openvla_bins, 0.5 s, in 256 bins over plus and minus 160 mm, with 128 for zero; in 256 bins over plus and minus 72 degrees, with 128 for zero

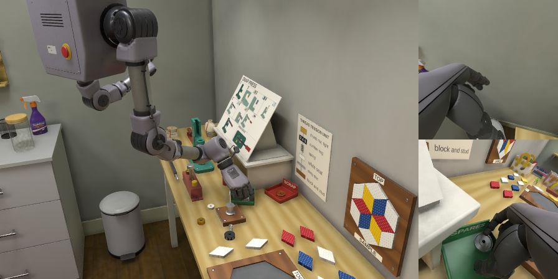R 136 222 1383, 22 85 48, 52 31 -79, 29, tips 15 16 124, 23 76 125, 5 43 74, -11 40 66, -27 38 60. L -363 -280 1897, 24 71 66, 78 26 -56, 96, tips 15 12 123, 26 -105 124, 5 -106 125, -16 -106 122, -40 -102 103. Camera 779, -4 -92 -40

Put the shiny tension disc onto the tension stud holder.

121 125 135 128 128 128 77 128 128 128 128 128 128 128 128 128 128 128 128 128 128 128 128 128 128 128 128 128 255 128 128 128 128 128 128 128 128 128 128 128 128 128 128 128
